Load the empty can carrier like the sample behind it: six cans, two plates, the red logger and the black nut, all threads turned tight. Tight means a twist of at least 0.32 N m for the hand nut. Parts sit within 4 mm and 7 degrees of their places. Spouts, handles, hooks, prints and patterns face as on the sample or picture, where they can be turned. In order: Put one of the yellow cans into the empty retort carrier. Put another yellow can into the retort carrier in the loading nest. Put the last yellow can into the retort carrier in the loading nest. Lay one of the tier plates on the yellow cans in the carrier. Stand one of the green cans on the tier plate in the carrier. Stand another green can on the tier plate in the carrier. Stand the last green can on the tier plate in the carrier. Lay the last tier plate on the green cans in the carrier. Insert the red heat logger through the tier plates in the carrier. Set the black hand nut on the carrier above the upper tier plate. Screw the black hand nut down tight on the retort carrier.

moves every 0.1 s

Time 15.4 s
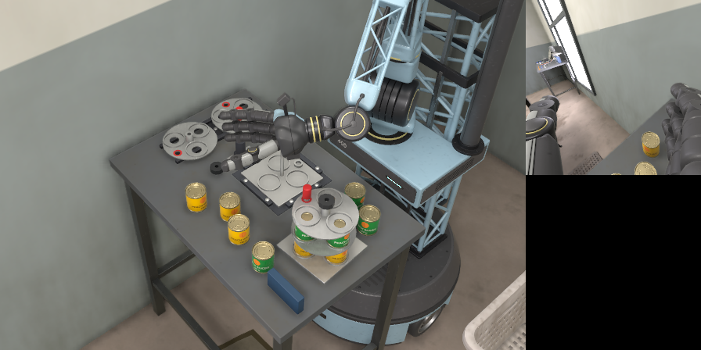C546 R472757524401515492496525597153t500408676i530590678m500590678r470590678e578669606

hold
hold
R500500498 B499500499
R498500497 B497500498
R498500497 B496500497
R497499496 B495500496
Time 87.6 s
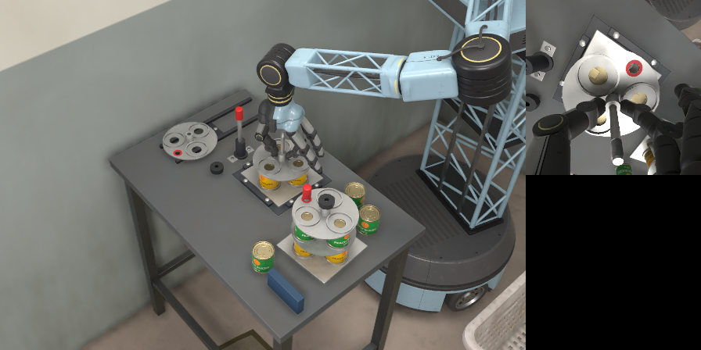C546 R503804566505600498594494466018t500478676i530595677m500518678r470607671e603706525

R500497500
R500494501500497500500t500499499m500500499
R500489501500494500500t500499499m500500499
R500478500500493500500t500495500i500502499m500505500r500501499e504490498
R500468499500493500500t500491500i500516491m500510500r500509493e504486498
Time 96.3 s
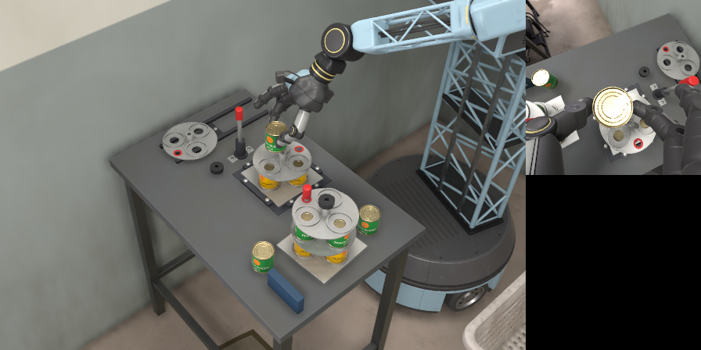C546 R499775555446583487480502598049t500462676i530595676m500534678r470595676e629661525

R490536513501512500500e487526494
R496538507501506500500
R499534502
R501526501
R500515501
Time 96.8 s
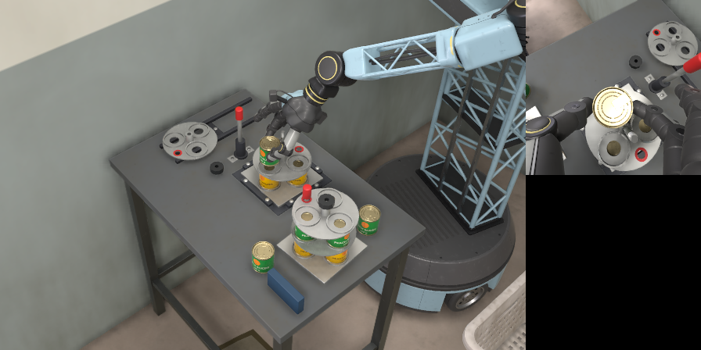C546 R496792559445583494491501600049t500462676i530595676m500534678r470595676e625676522

R500507500
hold
hold
hold
R500500500
R500502500500501500500
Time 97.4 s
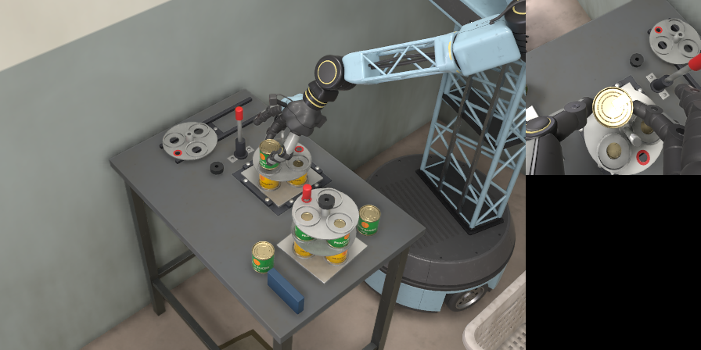C546 R496794559445583494491501600049t500462676i530595676m500534678r470595676e625677522

R500503500
R500502501500501500500
R500502501500501500500
R500503500
R500504500
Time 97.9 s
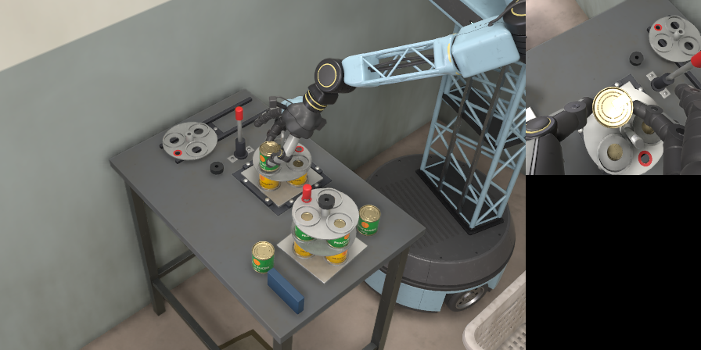C546 R496796559445583495493501600049t500462676i530595676m500534678r470595676e624678522

R500504501
R500504501
R500504500
R500504500
R500504500
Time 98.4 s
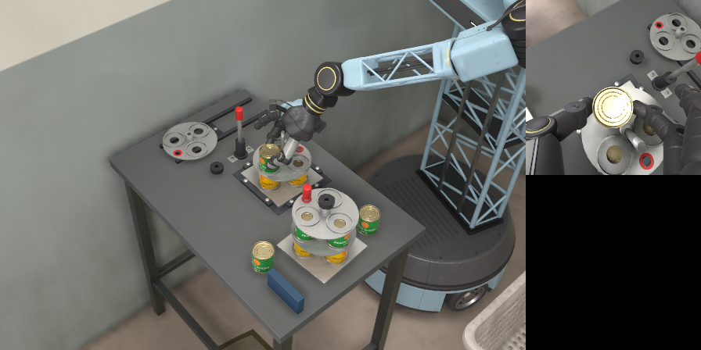C546 R496798559444583495493501600049t500462676i530595676m500534678r470595676e624680522

R500503500
R500499500
hold
R500500500
hold
hold
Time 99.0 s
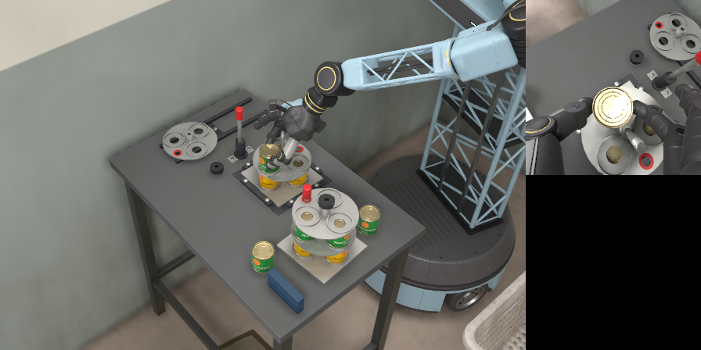C546 R496798559445583495493501600050t500462676i530595676m500535678r470595676e624680522

hold
Rt500508498m500488497
R500499500t500501500m500499500
Rt500499500m500501500
R500498500
R500494500t500499500
R500489500t500499500m500500499
R500480500t500495500m500504500
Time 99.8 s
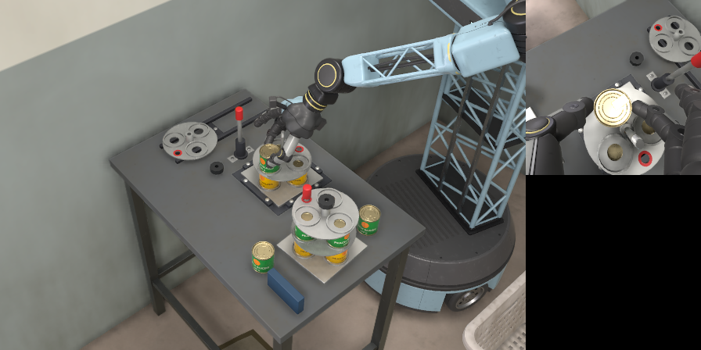C546 R496795559445583495493501600054t500460676i530595676m500537678r470595676e624678522

R501471500t500493500i500514492m500508500r500514493
R505462498i500520489m500507500r500517491e508461507
R511459494500499499500t500498500i500520488m500504500r500521488e512454510
R521464489500498497500i500517488m500501500r500517488e517452512
R529473484501496497500i500511491r500513490e523456513
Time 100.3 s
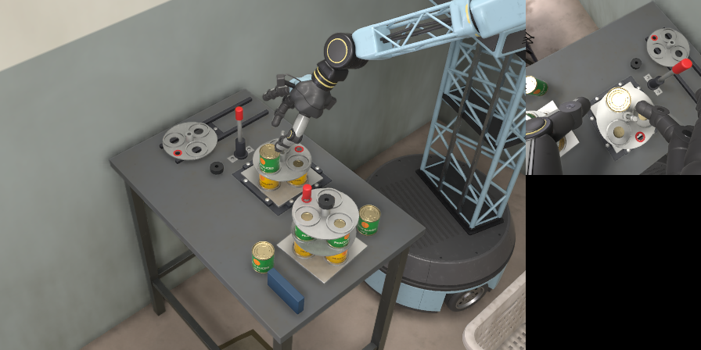C546 R502776555447584494491501600066t500454676i530618662m500544678r470618663e629657526

R536485481501495496500i500508493r500508493e526465512
R541496477501495495500i500505496e528474510
R543504476501495495500
R544509476501495495500r500501499
R544511476501495495500
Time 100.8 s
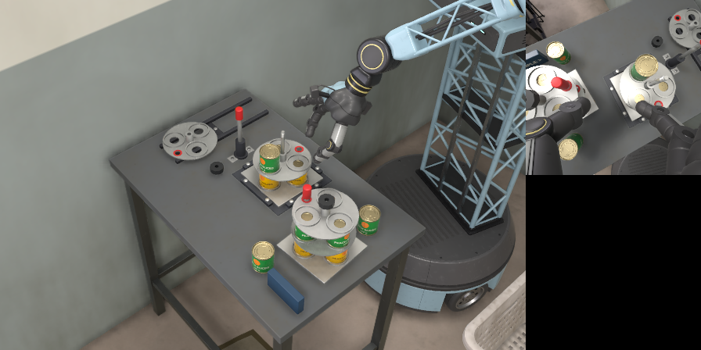C546 R525776543454588491481501598066t500455676i530625657m500544678r470624657e644644531

R543513476501495495500e525493506
R543515476501494495500e524496505
R542517477501494495500e521498504
R540521479501495495500
R536527480501496496500
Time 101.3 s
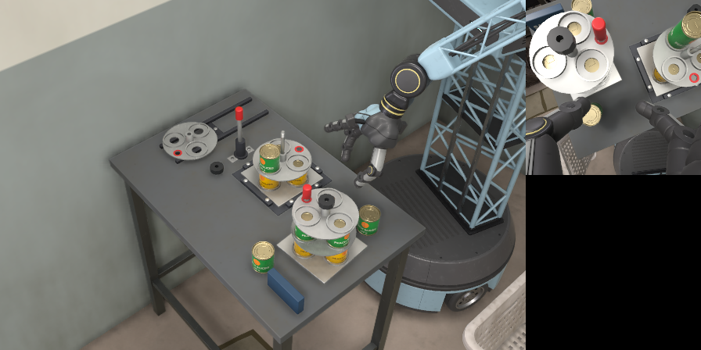C546 R548786531462592489472500596066t500455676i530625657m500544678r470624657e657642534

R533532481501496496500
R530535483501496497500
R524534487501497497500e513527492
R519531490500497498500e511527492
R512522494500498498500e506519494
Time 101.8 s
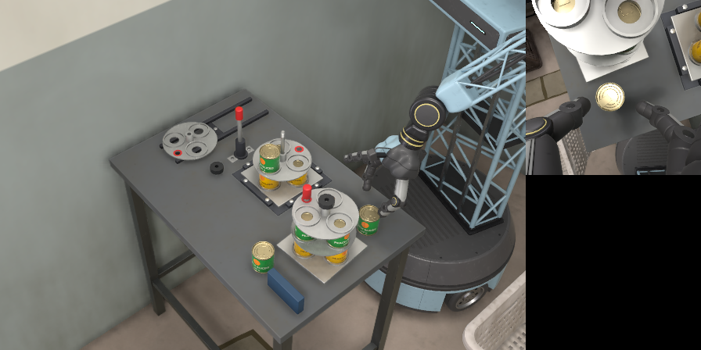C546 R561803523467594488466500594066t500455676i530625657m500544678r470624657e663654531

R506514498e503513496
R502506499e501506499
Re500501500
hold
hold
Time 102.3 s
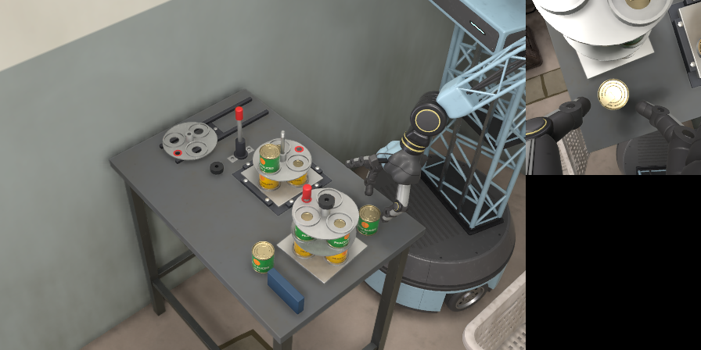C546 R562806523468594488466500594066t500455676i530625657m500544678r470624657e664657530

R497506500t500499500
R495512498
R492518498
R491520498
R494517498
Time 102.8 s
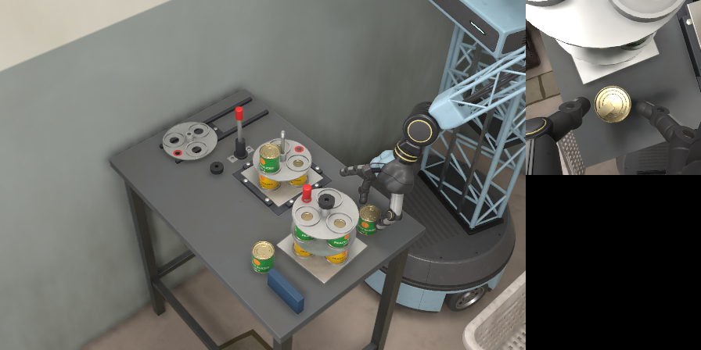C546 R559814522468594488466500594066t500454676i530625657m500544678r470624657e661664527

R498511499
hold
hold
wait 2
R500500500t500503500m500497500
R500501500t500505500m500495500
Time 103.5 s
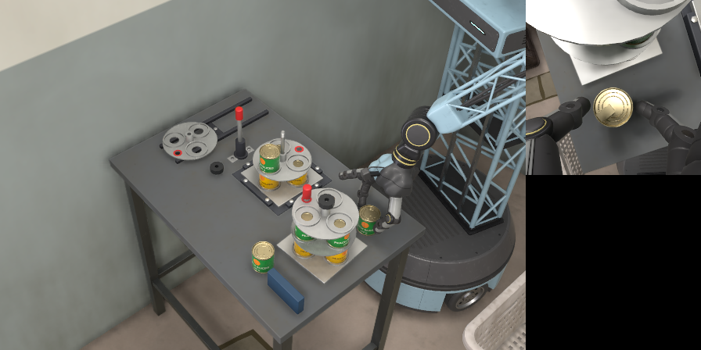C546 R559816522468594488466500594065t500455676i530625657m500542678r470624657e661667526

hold
R500501500t500505500m500495500
R499501500t500505500m500495500
R499501500t500505500m500495500
R500501500t500505500m500495500
Rt500502500
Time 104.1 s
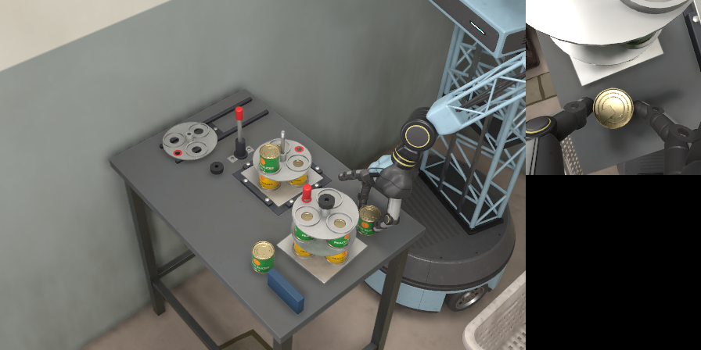C546 R559816521468594488466500594052t500462676i530625657m500536678r470624657e661668526

Rt500507498i500495504m500488497r500495504
Rt500512497i500493506m500480494r500493506
R500499500t500514496i500493506m500477493r500492506
R500495500t500515497i500492506m500477494r500492506
R499490501i500492506r500492506
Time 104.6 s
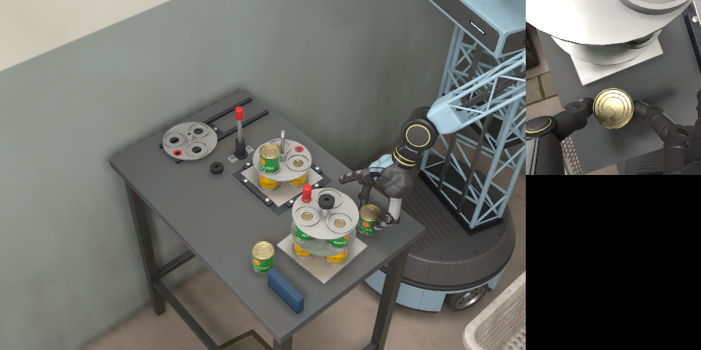C546 R559815521468594488466500594049t500463675i530616664m500535678r470615664e661667526

R498479501500499500500i500492506r500492505e502482505
R498467500500498500500i500492505r500492505
R497456500500496500500i500492505r500492505
R495449501500494500500i500492505r500492505e498455515
R492449502500492500500i500492505r500492505e497456516
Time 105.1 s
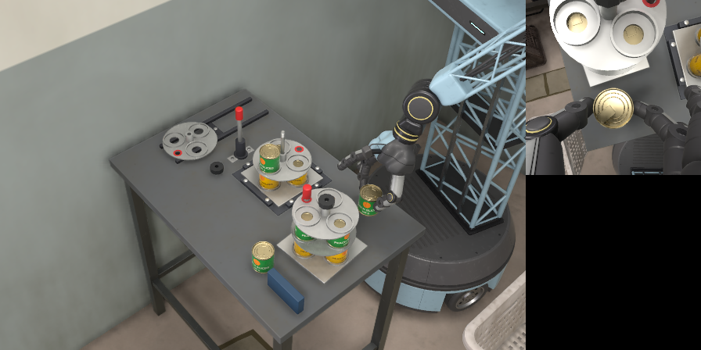C546 R557794522469594485459501591049t500463676i530604672m500535678r470603672e661650531

R489451502500488500500i500492504r500491504e494462515
R483458503500482500500e489472511
R478467504500477500500r500495502e485486504
R474478506500473500500i500497501e480504495
R472486507500469500500e472511490
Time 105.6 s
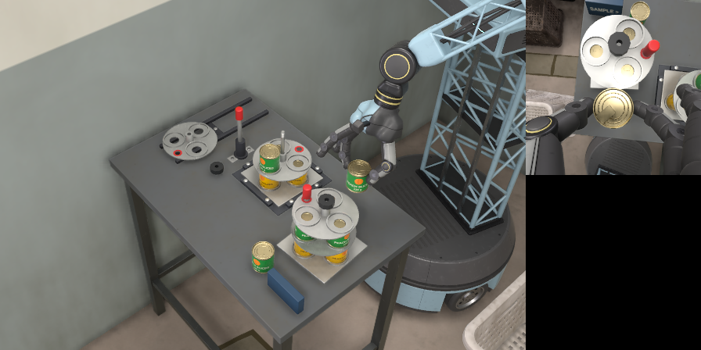C546 R546776524477594474427500568049t500463676i530596676m500535678r470595676e655639535

R471491509500467500500e460509491
R471493511500466500500e453506493
R472494512500466500500e451506495
R475495513500466499500e450505497
R476495514500466499500e450505500
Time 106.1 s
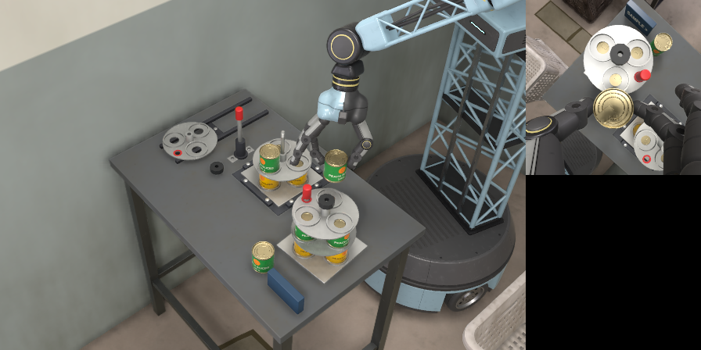C546 R533773529496594466401500511049t500463676i530595676m500535678r470595676e631643531

R477495516500466500500e452506502
R478496518500466500500e455507503
R480496518500466500500e457508504
R481497519500466500500e460508505
R483497520499466500500e463508506
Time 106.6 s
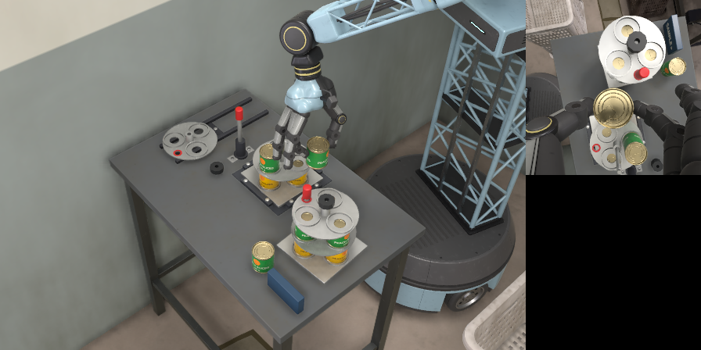C546 R522771539517594470414500449049t500463676i530595676m500535678r470595676e608646533

R484497522500466500500e467509506
R485498523500466500500e472509505
R487498525500466500500e475508505
R489499526500466500500e478507505
R491501526500467500500e482507504
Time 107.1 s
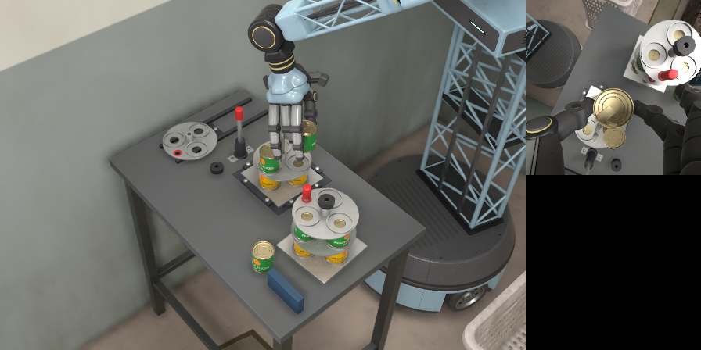C546 R515770552531594486461499408049t500463676i530595676m500535678r470595676e593651536

R492504526501468500500e485508503
R494512523501473500500e488511501
R496522517500480500500e491516498
R498533510500488500500e490521497
R499540505501494500500e490526496
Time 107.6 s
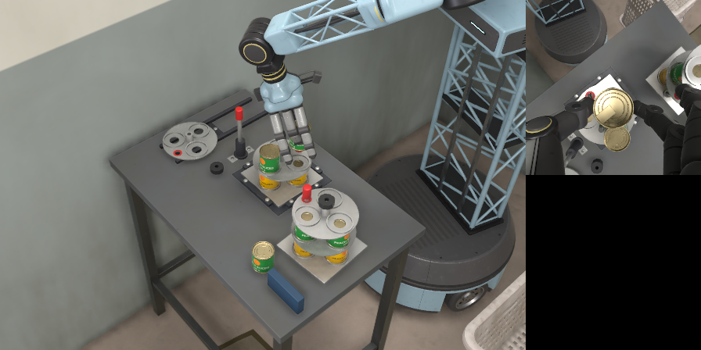C546 R513781562535594499499499400049t500463676i530595676m500535678r470595676e586658536

R500539502e492525496
R500532501e494521497
R500521500e496514498
R500511501
R500504500
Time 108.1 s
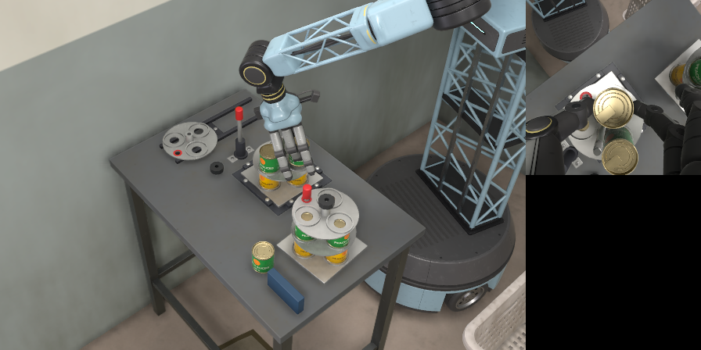C546 R513794562535594500500500400049t500463676i530595676m500535678r470595676e583668535

hold
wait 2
R500500501
R500501501
R500502501
R500503500
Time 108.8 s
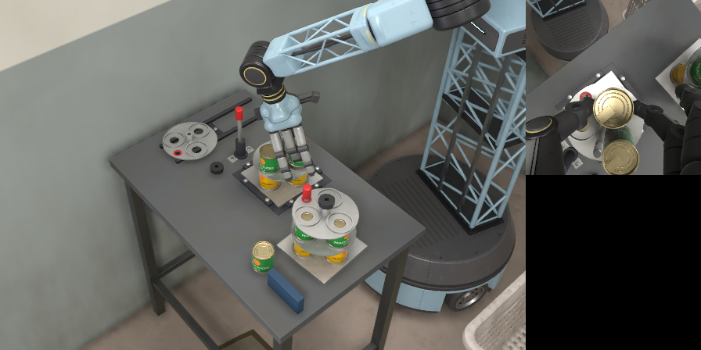C546 R513795562534594500499500400049t500463676i530595676m500535678r470595676e583668535

R500503500
R500503500
R500504501
R500505501
R500504500
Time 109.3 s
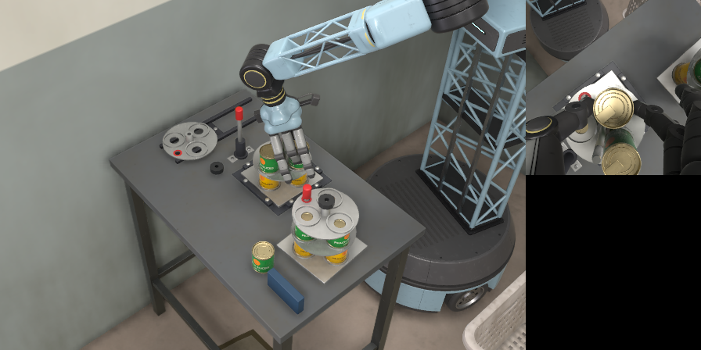C546 R513797562534594500499500400049t500463676i530595676m500535678r470595676e582669535

R500504500
R500503500
R500499500
hold
hold
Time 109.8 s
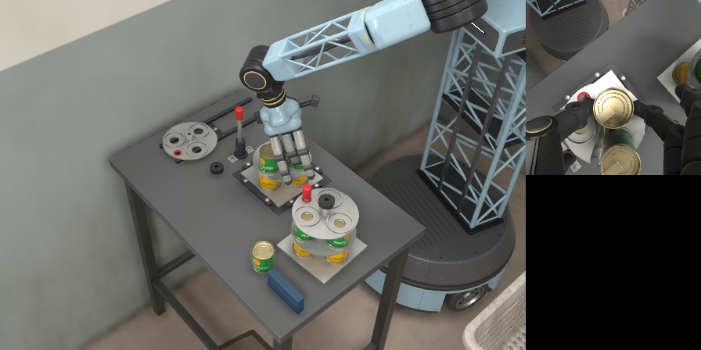C546 R513798562534594500500500400049t500463676i530595676m500535678r470595676e582669535

R500500501
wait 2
R500499500t500512497m500482495
Rt500504499m500493499
Rt500499500m500500501
R500498501m500501500
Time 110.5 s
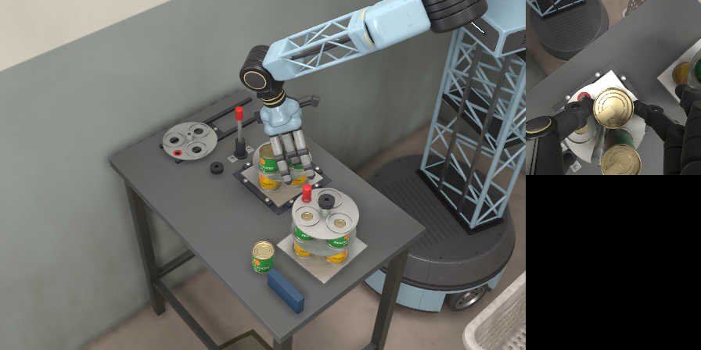C546 R513798562534594500500500400052t500461676i530595676m500536679r470595676e582669535

R500494501t500499500
R500489500t500499500m500500499
R499480496t500497500m500502500
R497472492t500493500i500508496m500506500r500509496e509484500
R493467483i500517491r500519490e509485500
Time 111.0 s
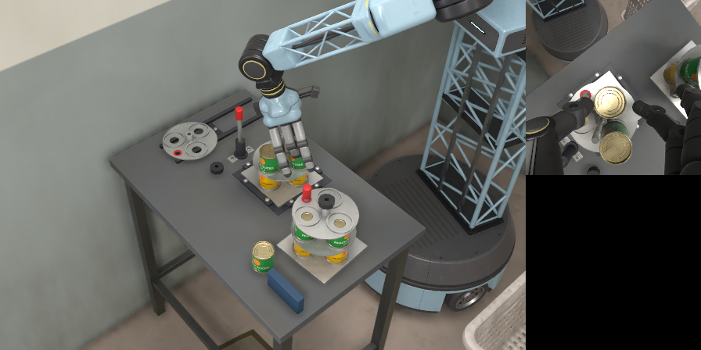C546 R512788560534594500499500400059t500457676i530599674m500540678r470599674e584664535

R490468475500502499500t500496500i500517491r500520489e506487501
R485480466500505499500i500516490r500517488e498496502
R482493459499507498500i500514490r500512490e492507502
R481507455499510497500i500511491r500509492e485518502
R481516454499513497500r500507495e481523503
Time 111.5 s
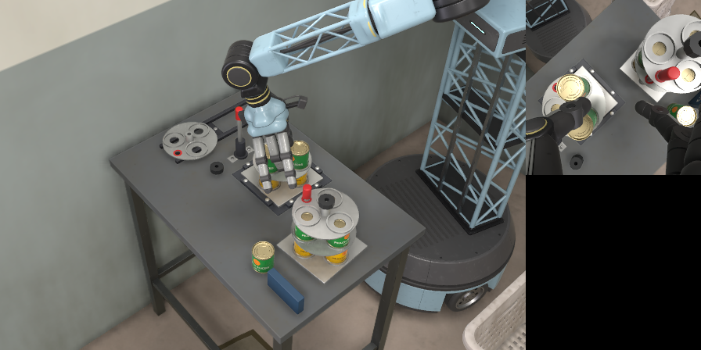C546 R503782539537593495487500401064t500455676i530622660m500543678r470622659e582664536

R481522454498517496500i500504496e476525506
R481524455498521495500i500502498e473525509
R480526456497525495500e474525510
R481527457496528495500e477524510
R483527459494531495500e478520510
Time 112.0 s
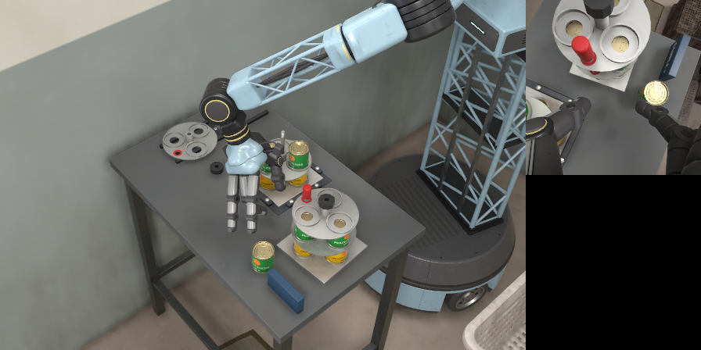C546 R493795515539589477447501415065t500455676i530624657m500543678r470624657e569678540

R484526462493532495500e483515509
R486524467494530496500e488512506
R488520473494526497500e494509503
R492514481495520498500
R495509490497513499500
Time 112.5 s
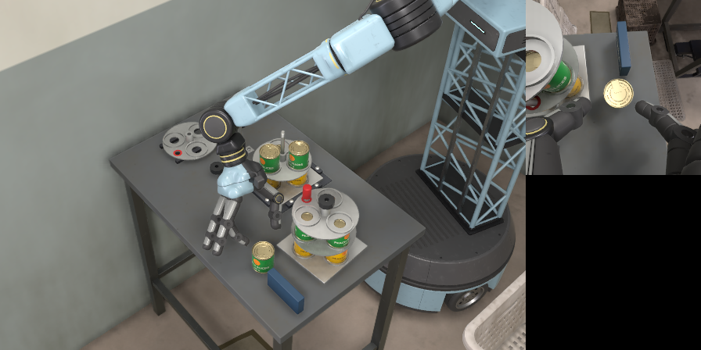C546 R487805500530583453415501447065t500455676i530624657m500543678r470624657e564685543

R498504496498506500500
hold
hold
hold
R501504498t500499500m500501500
R502508495
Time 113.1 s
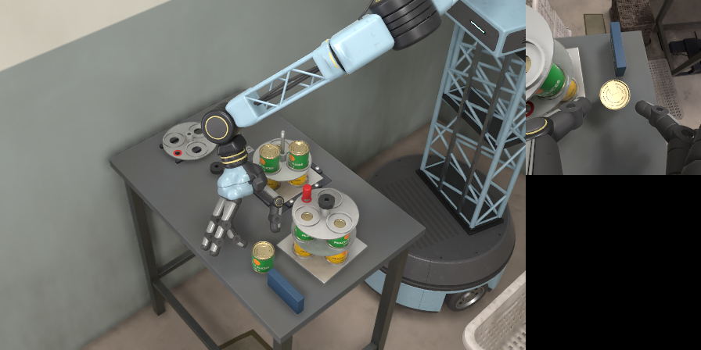C546 R487806499528583452414500449065t500455676i530624657m500543678r470624657e563685543

R504513492500501500500
R505516489
R506516490
R504515494e504511498
R501510497e502509497
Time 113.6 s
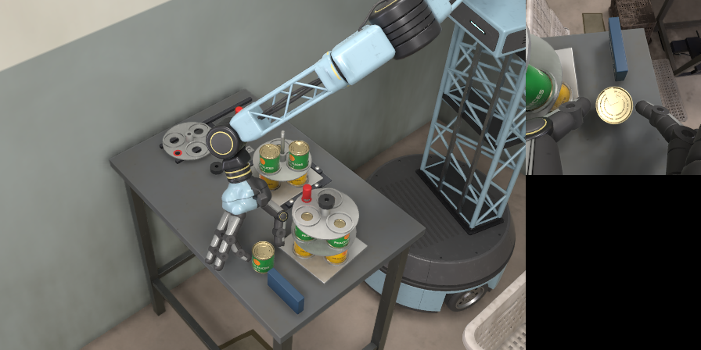C546 R489814494528583451413500450066t500455676i530624657m500543678r470624657e564691542

R501506499
hold
hold
R500500500
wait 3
Rt500503500m500497500
R499501501t500505500m500495500
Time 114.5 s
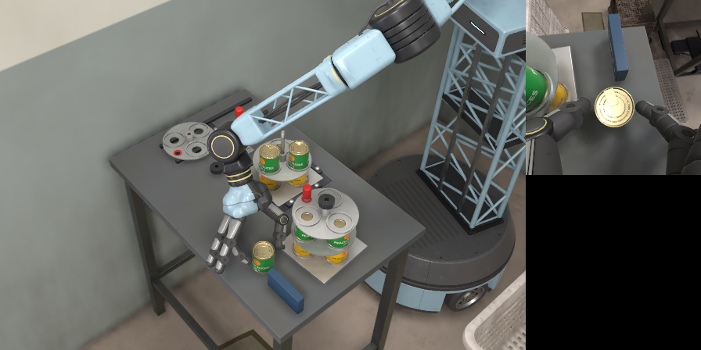C546 R490816494528583451413500450064t500455676i530624657m500542678r470624657e564692542

hold
R500501500t500505500m500495500
R500501500t500505500m500495500
Rt500505500m500495500
R500501501t500505500m500495500
Rt500503499m500495499
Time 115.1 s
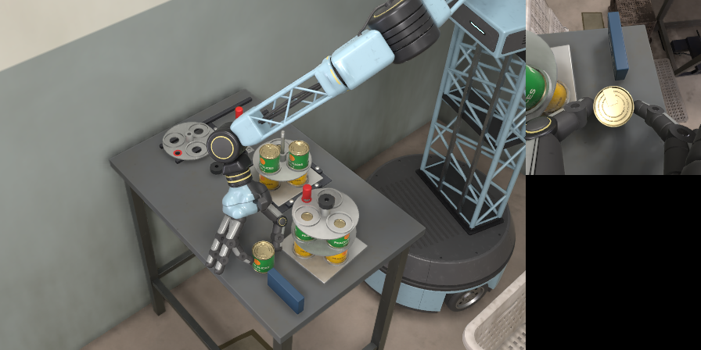C546 R490816494528583451413500450052t500462676i530624657m500537678r470624657e564693542

Rt500508498i500494505m500487497r500496503
Rt500513497i500493506m500478494r500493506
Rt500514497i500492506m500477494r500493506
Rt500515497i500492506m500477494r500492506
R500498500i500492506r500492506
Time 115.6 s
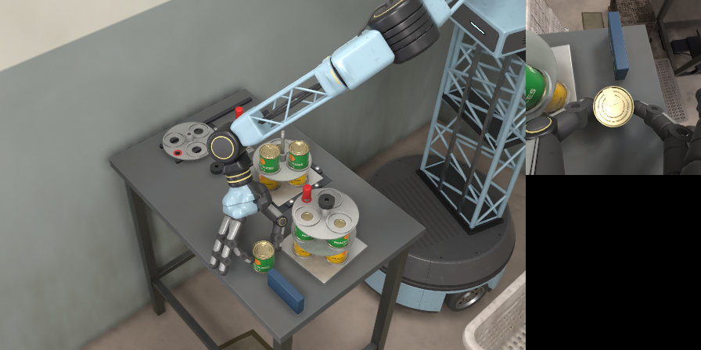C546 R490816494528583451413500450049t500463676i530615664m500535678r470615665e564693542

R500493500i500492505r500492506
R500484500i500492505r500492505
R500473500i500492505r500492505e506481497
R500462501500501500500i500492505r500493504e509473496
R499456503500504500500i500492505r500493504e510467496
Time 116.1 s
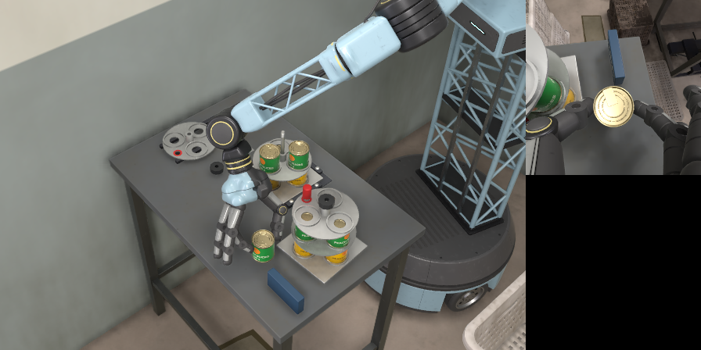C546 R489803494527583451413499451049t500463676i530603672m500535678r470604672e566685541

R498456508500509500500i500491504r500494503e513461497
R496462516500515500500e516461497
R494471523500523500500i500495502r500496502e518463497
R493478527500529500500r500496502e519463498
R493483531500532500500e521466498
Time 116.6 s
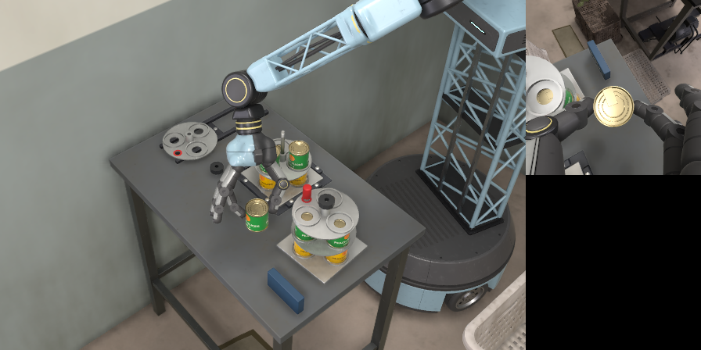C546 R486787505506582443401499489049t500463676i530595676m500535678r470597675e575664540

R495484532500534500500e524469497
R496485531501534500500e526471497
R497485530501534500500e527473497
R498486530501534500500e529476496
R499487530501535500500e530478496
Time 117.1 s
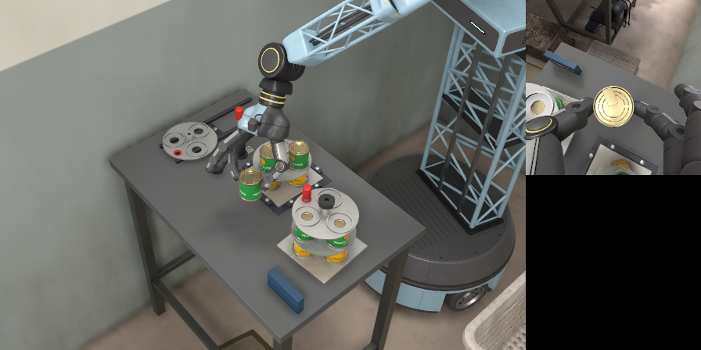C546 R483779522471582451414500550049t500463676i530594676m500535678r470596676e588649538

R501488528500535500500e530479497
R502488528500535500500e528480499
R503488528501534500500e526480501
R503487527501534501500e522477505
R504488526501534501500e514474510
